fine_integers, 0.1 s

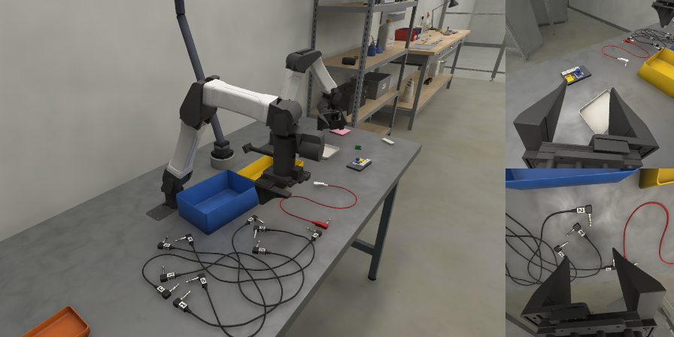R 388 -221 972, -2 1 -100, -4 100 1, 75. L 308 389 976, 70 -64 -31, -70 -71 -11, 75. Camera 826 -844 1474, -55 69 -48, 79 62 -1
38778,-22075,97186,583,-31259,-98,7500,30821,38922,97633,20805,-9481,15765,7500

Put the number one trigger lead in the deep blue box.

38778,-22075,97186,583,-31259,-98,7500,30821,38922,97633,20805,-9481,15765,7500
